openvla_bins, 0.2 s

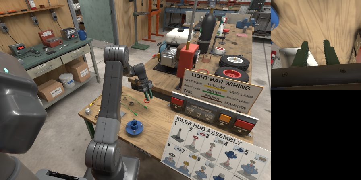R 105 60 1056, 32 92 21, 66 -38 65, 30. Base. Camera 852, -4 -79 -61

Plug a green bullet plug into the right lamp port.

108 123 159 136 133 126 69 128 128 128
